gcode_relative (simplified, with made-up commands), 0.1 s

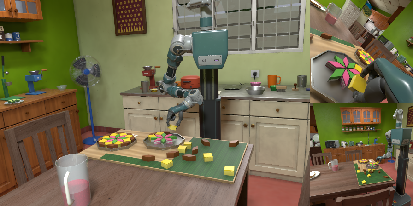R 256 -193 835, 21 -29 -93, 54 -76 36, 20, tips 16 21 124, 15 70 125, 7 43 70, -10 41 63, -21 39 57. Base. Camera 1658 109 1302, -94 -27 -22, -26 96 -6

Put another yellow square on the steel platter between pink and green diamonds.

G91 G1 X0.0 Y0.0 Z0.0 A-0.3 B0.0 C-0.4 S18.0
